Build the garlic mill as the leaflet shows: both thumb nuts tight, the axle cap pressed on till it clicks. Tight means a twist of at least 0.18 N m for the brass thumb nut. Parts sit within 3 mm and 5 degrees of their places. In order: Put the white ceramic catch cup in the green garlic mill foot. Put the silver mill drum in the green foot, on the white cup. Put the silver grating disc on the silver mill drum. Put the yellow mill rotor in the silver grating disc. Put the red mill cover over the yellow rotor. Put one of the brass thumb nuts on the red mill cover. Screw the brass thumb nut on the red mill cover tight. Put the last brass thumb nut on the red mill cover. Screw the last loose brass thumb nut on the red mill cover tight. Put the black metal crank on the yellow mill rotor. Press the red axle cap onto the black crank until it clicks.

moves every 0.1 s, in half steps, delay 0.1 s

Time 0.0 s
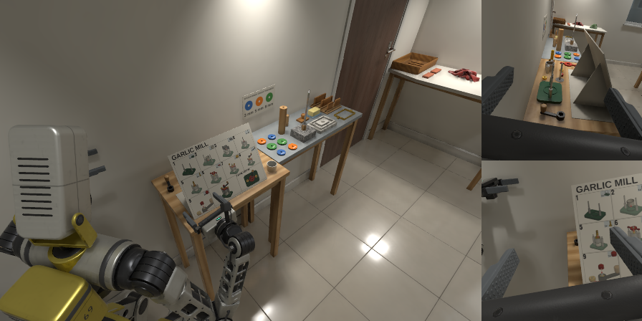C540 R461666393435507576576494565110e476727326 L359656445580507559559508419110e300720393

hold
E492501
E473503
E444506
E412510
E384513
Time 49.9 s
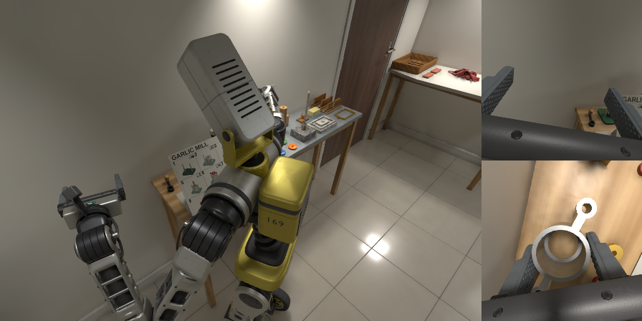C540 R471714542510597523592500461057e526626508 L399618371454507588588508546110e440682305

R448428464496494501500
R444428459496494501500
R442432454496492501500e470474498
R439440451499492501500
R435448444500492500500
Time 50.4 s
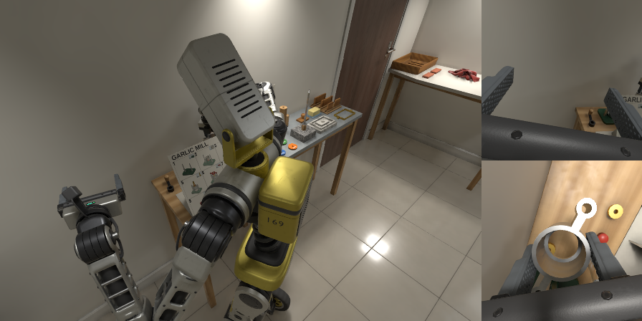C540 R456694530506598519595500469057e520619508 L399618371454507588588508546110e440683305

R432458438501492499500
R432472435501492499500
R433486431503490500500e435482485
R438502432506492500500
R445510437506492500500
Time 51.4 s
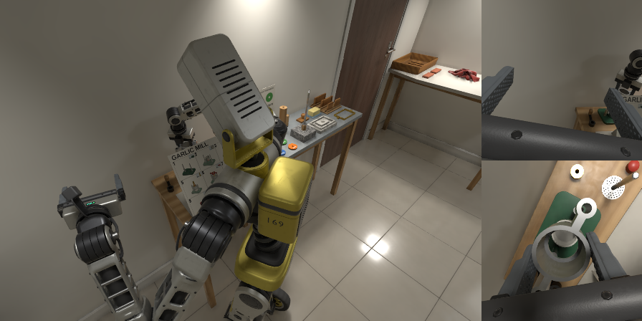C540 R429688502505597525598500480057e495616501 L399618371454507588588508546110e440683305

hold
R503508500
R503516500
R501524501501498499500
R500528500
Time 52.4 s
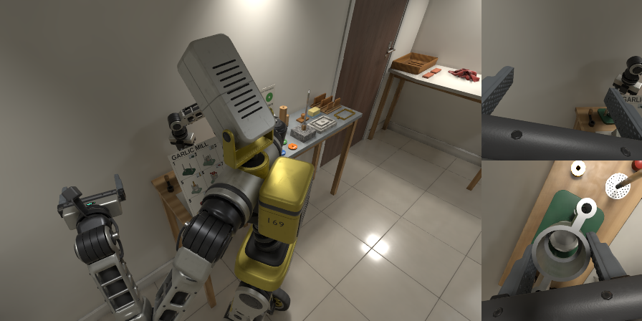C540 R429695503505596526598500481057e494619501 L399618371454507588588508546110e440683305

R500502500
R500496500
hold
hold
hold
hold
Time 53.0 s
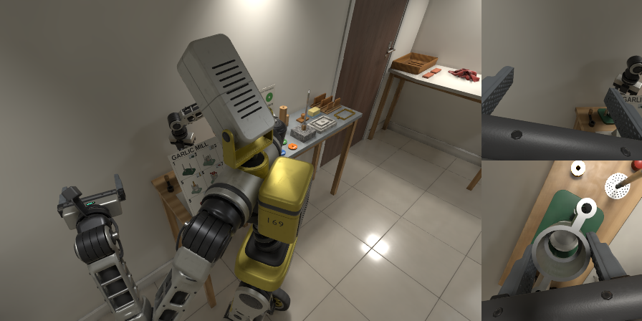C540 R429695503505597526598500481057e494619501 L399618371454507588588508546110e440683305

R499500499
R500504497
R500508497
R500508500
hold
hold
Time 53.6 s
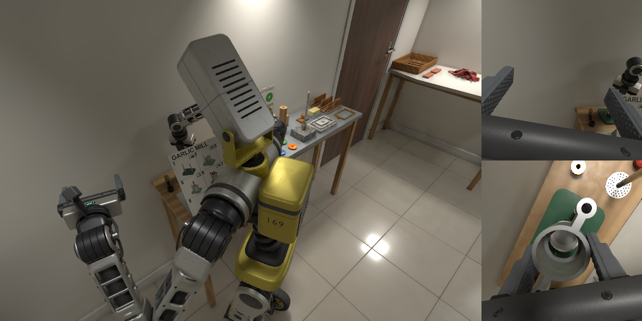C540 R429696503505597526598500481057e494620501 L399618371454507588588508546110e440683305

hold
R499506499
R499514499
R500522500
R500526500e494504497
R500534500
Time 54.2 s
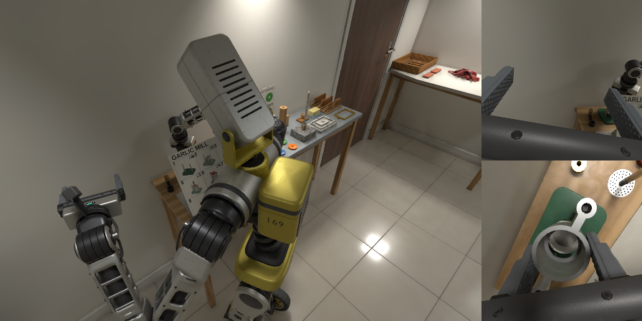C540 R429701502505597526598500481057e492621501 L399618371454507588588508546110e440683305

R500538500
R501534499
R500520500
R500508500
R500502500
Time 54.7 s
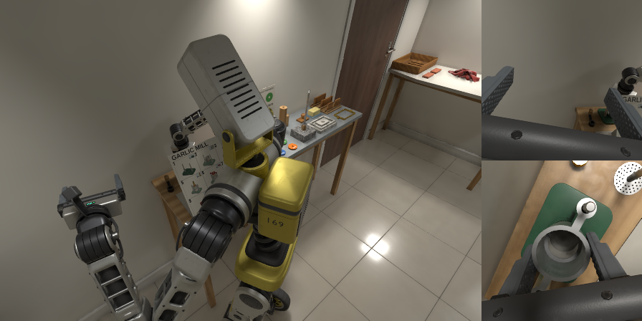C540 R429708502505596526598500481057e491624500 L399618371454507588588508546110e440683305

hold
hold
R500502500500500500514
R500502500500500500513
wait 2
R500490500
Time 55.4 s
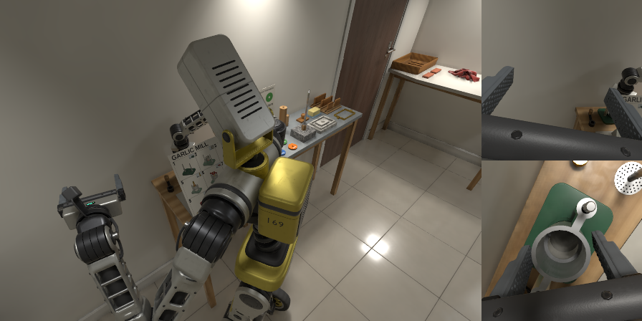C540 R429708502505596526598500481070e491625500 L399618371454507588588508546110e440683305

R500476500
R500458500
R500444500
R500442500
R500454500
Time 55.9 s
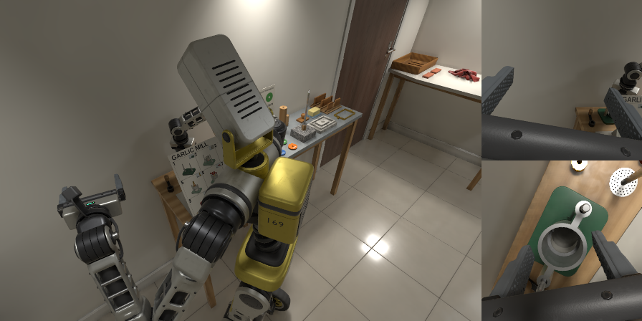C540 R429698502505596526598500481070e493620501 L399618371454507588588508546110e440683305

R500472500499500499500e503484500
R500488500e499488499
hold
hold
R500500500
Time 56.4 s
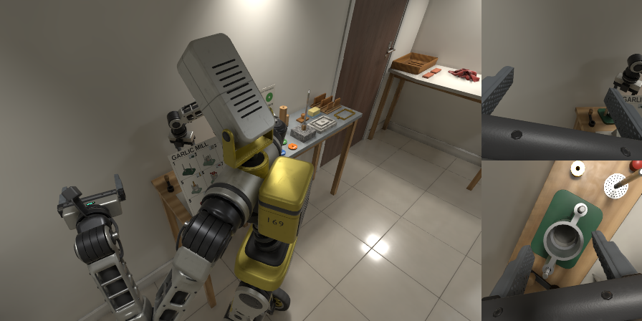C540 R429693502505597525598500481070e494617501 L399618371454507588588508546110e440683305

R508498503500502500491
R524494508500508500500
R544492514500514500483
R562492521500518500500
R576496527500522500490
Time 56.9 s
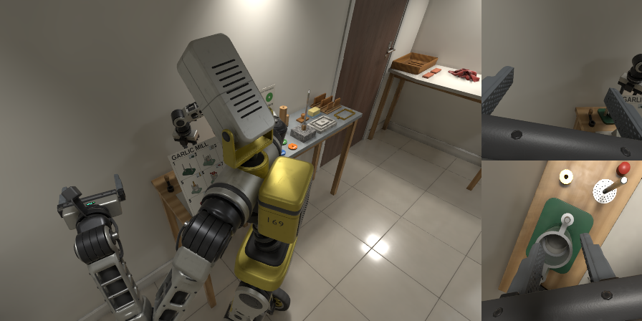C540 R438691505507597525596500472044e502617504 L399618371454507588588508546110e440683305

R583502531500526500500
R581510530501526499500
R573520527501524499500
R559526521501518499500
R542524515501514499500
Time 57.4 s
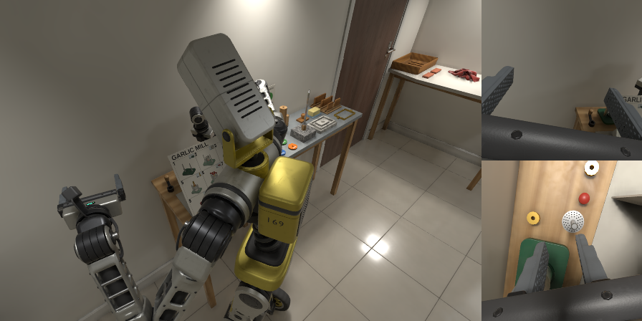C540 R458695513513596524588500452034e519620508 L399618371454507588588508546110e440683305

R524516508501508499500
hold
hold
R500500500
hold
R500508500500502500500
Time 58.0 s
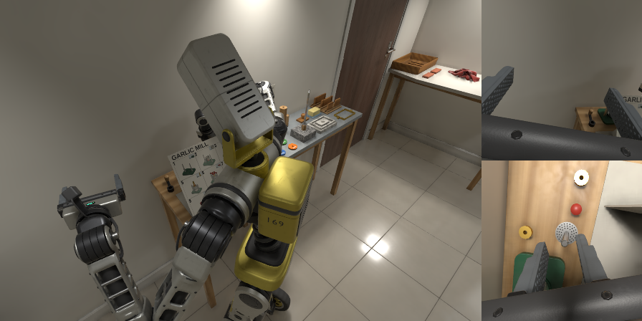C540 R461697514514596524586500449034e522621508 L399618371454507588588508546110e440683305

R501524499e494500500
R501536499e492502500
R501542499
R501544499
R500538500
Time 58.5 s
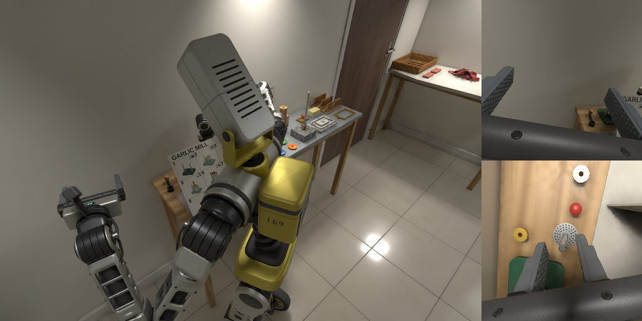C540 R462705513515596524585500448034e519623508 L399618371454507588588508546110e440683305

R499524501
R500510500
hold
hold
R500500500500500500466
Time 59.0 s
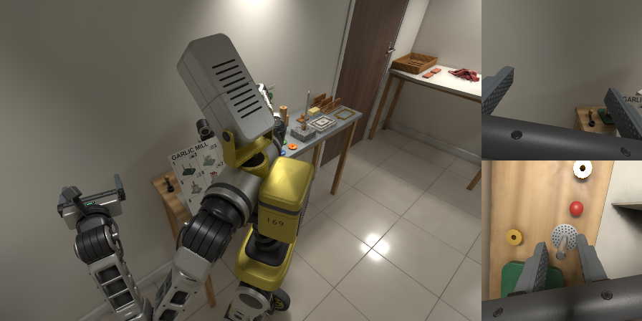C540 R462710513514596524585500448034e518624508 L399618371454507588588508546110e440682305

hold
hold
hold
R500494500
R500484500
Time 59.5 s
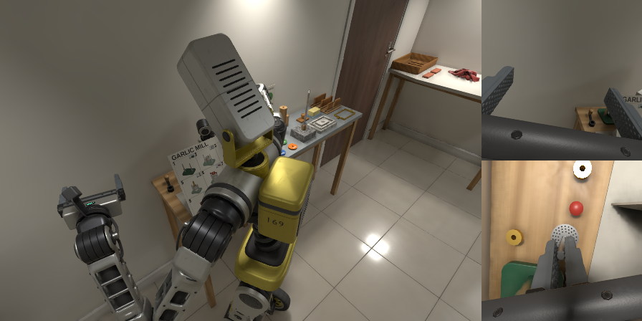C540 R462709513515596524585500448009e518624508 L399618371454507588588508546110e440683305

R499476499
R500474500
R500480500
R500490500
hold
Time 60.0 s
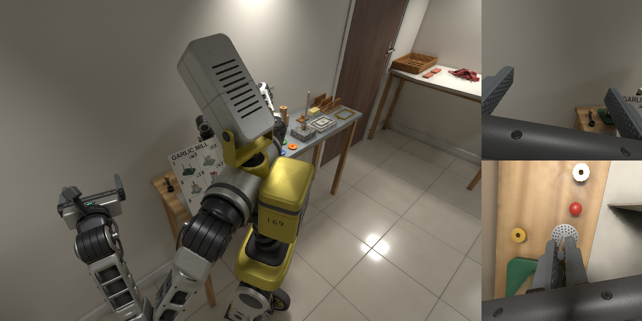C540 R462704513514596524585500448009e519622508 L399618371454507588588508546110e440683305

hold
R496482499500494500500
R492460500500488500500
R484440498500484500500
R479426495500480500500e507474499
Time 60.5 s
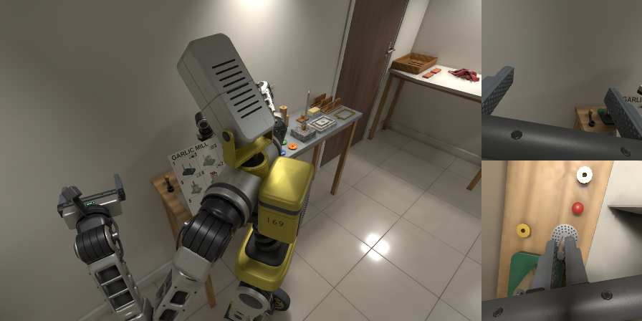C540 R460697513512596525589500455009e521620508 L399618371454507588588508546110e440683305

R472416491500476500500e497468497
R462414489500474500500
R452418485500474500500
R442428480500474500500
R428452475500474500500
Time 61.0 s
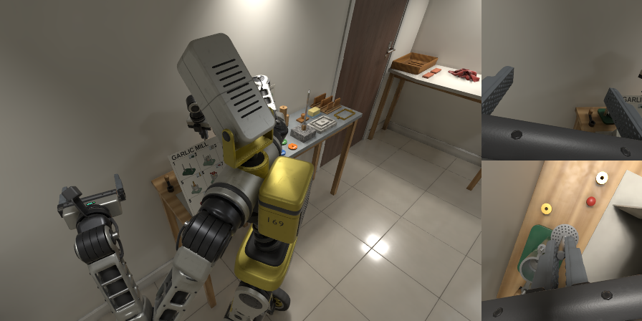C540 R449674509506596527597500478009e516612506 L399618371454507588588508546110e440682305

R418480473500474500500
R426516474500476500500
R438540479500478500500e444504485
R458544485501482501500
R473534490501488501500
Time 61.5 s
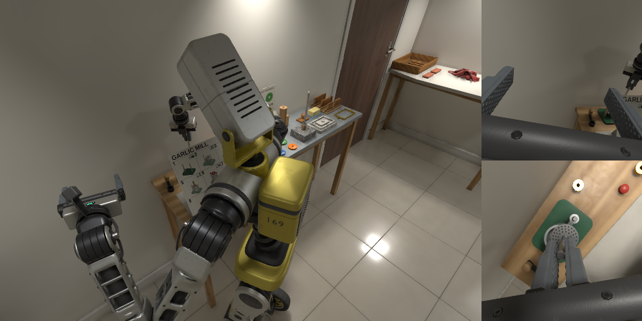C540 R431677504501596527600499498009e501611503 L399618371454507588588508546110e440683305

R487518496
hold
hold
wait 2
R503508500
R503516500
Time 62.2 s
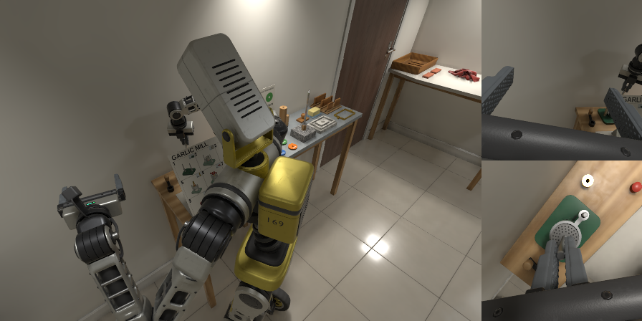C540 R429681503500596528600500501009e498613502 L399618371454507588588508546110e440682305

R500520500
R500516500
R500508500
hold
R500500500
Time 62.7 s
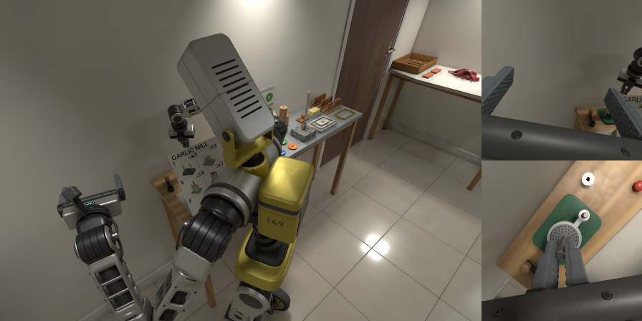C540 R429685503500596528600500501009e498614502 L399618371454507588588508546110e440682305

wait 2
R500506500
R500516500
R500530500
R500536500
R500532500
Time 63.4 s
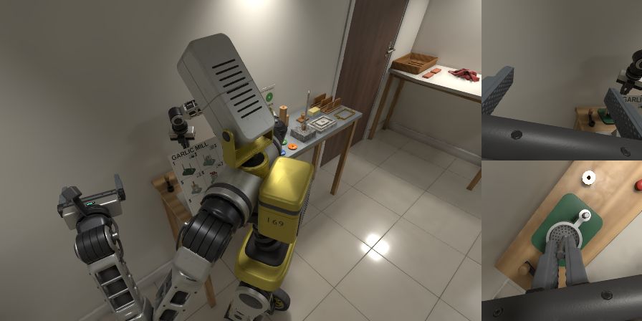C540 R429689503500596528600500501009e497616502 L399618371454507588588508546110e440683305

R500526500500498500500
R500514500
hold
hold
R501502501500500500514
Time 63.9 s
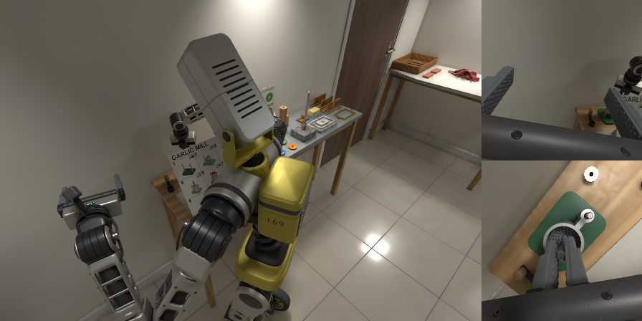C540 R429694503500596528600500502009e496618502 L399618371454507588588508546110e440682305

R501502501500500500513
hold
hold
R499496499
R500480500
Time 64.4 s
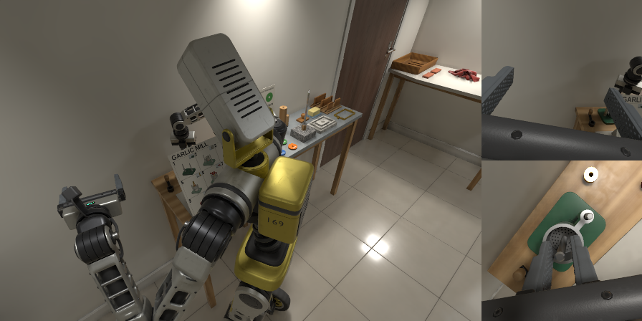C540 R429694503500596528600500502022e496618502 L399618371454507588588508546110e440683305

R500462500e506480500
R501454499e508476500
R500458500e508480500
R500474500
hold
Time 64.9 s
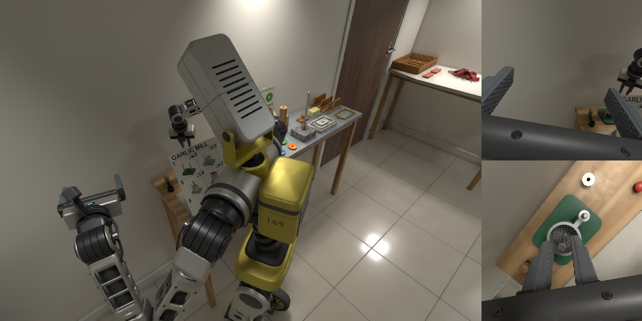C540 R429684503499596528600500502022e498614502 L399618371454507588588508546110e440683305

R500500500
hold
R503500503500500500505
R515496513
R532490530501498501504
R554492548503496500500
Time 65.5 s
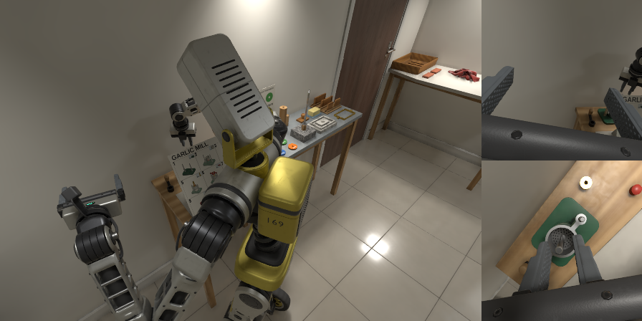C540 R431683505499596528600500502028e500614503 L399618371454507588588508546110e440683305

R571498559504494499505
R578506567504494499500
R581512569503494500505
R582518568503494500500e588514505
R581520567504494501500
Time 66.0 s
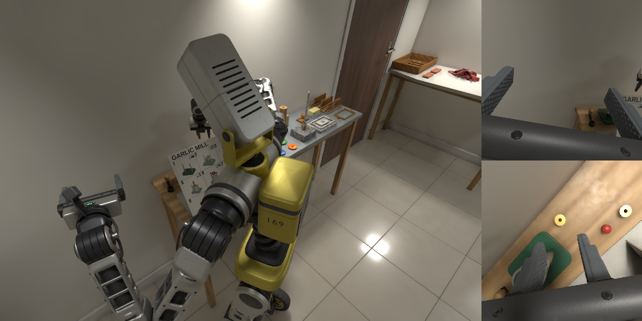C540 R454685524497595531600500508038e526618508 L399618371454507588589508546110e440683305

R579522568503496500500
R581524567503496500500
R581526567503494500500
R581528567503494500505
R579530568501494499500
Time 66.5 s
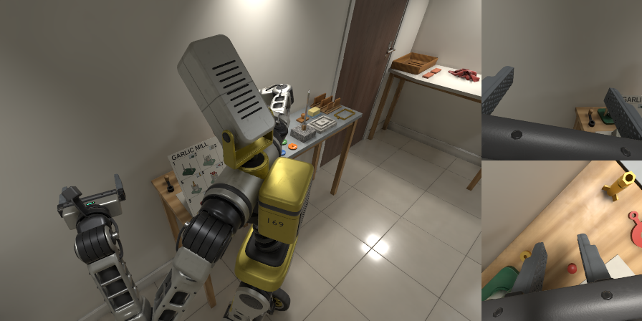C540 R474691540495594533599501513038e543624505 L399618371454507588589508546110e440683305

R576530568501494499497
R572530564501496501500
R568530559501496501500
R554524548500496500500
R535516533
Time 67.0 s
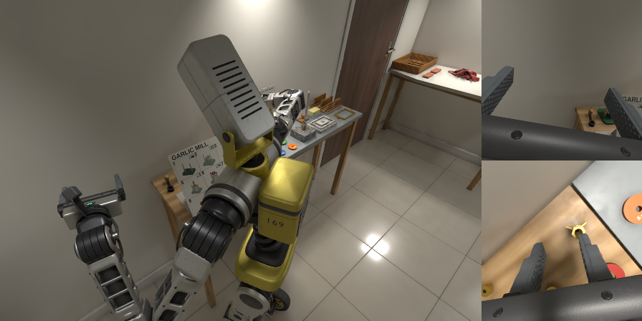C540 R495700559493594533598501518040e556628501 L399618371454507588588508546110e440683305

R517508517501498499500
hold
hold
hold
R501518499
R501538496
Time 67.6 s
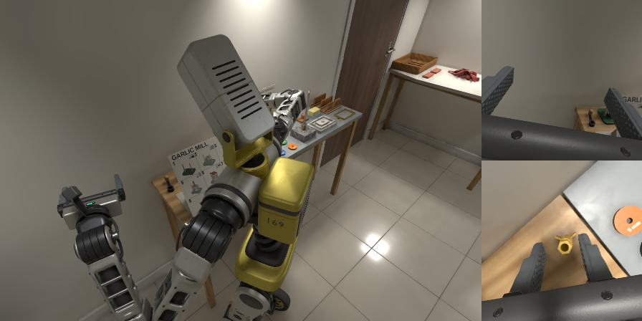C540 R497701561494594534598500519040e555628501 L399618371454507588588508546110e440683305

R500550497
R499552499
R500548500
R501540499
R501522499
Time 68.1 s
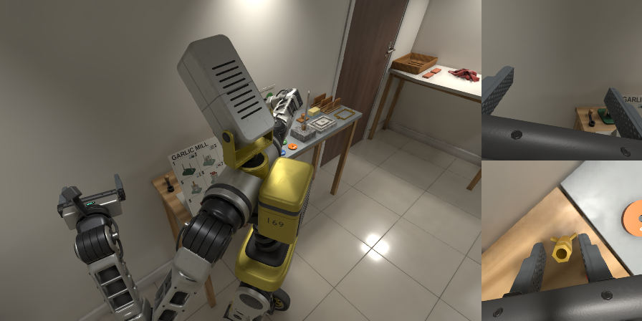C540 R497713560494594534598500519040e551628503 L399618371454507588588508546110e440683305

hold
R500500500
R500500500499500501460
hold
hold
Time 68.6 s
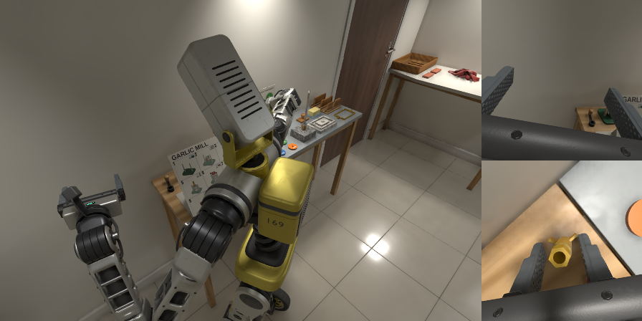C540 R497716560493594533598500519029e550628503 L399618371454507588588508546110e440683305

hold
R500498500
R500488500
R500478500
R500474500
R500476500
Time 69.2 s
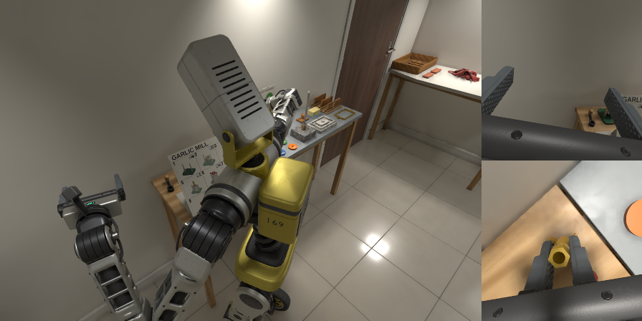C540 R498713560493594533598500519019e552628502 L399618371454507588588508546110e440683305

R500486500
hold
hold
R492482494
R482460487
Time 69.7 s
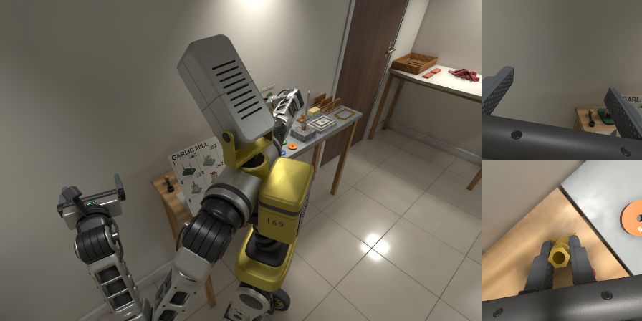C540 R497710560493594533598500519019e553628502 L399618371454507588588508546110e440683305

R469442474
R457432464
R446428455
R439432448
R433440445
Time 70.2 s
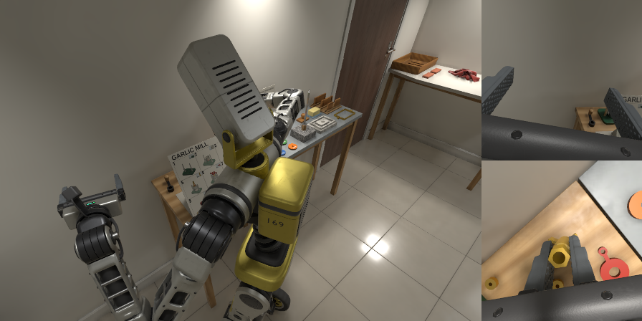C540 R486693551493594533598501519019e553627502 L399618371454507588588508546110e440683305

R430446442
R425452439
R423458438
R425462436
R423466435e430470511
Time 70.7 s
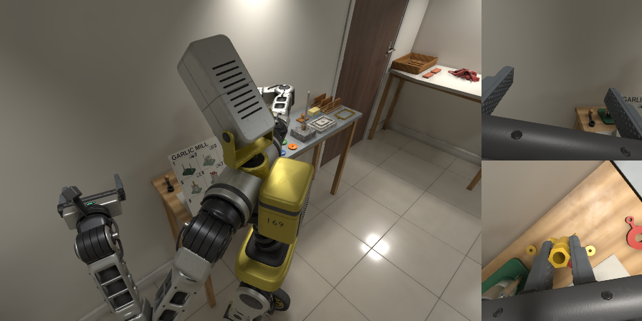C540 R466679534493594533598500519019e540623506 L399618371454507588588508546110e440683305

R422472433e421472510
R421476435e418472504
R419484433500500500500e414480500
R419486433e411482494
R422496433e411484488
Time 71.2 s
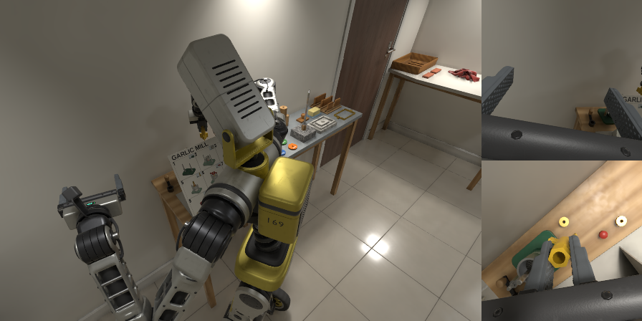C540 R444672516494594534598500519019e517616507 L399618371454507588588508546110e440682305

R429500441
R444502454500500500500
R462506467
R481504483
R493500496
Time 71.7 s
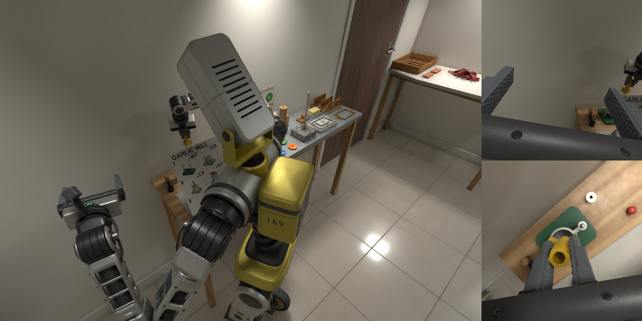C540 R430673504494594534598499519019e502614504 L399618371454507588588508546110e440682305

hold
hold
R503506500
R503512500
R503516500
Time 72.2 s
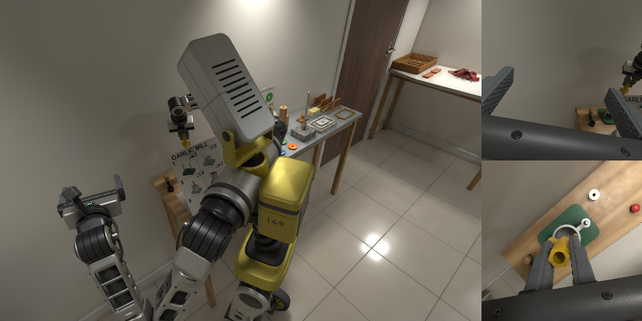C540 R429674503494594534598500519019e502615504 L399618371454507588588508546110e440682305

R500516500
hold
R500502500
hold
hold
R500508500
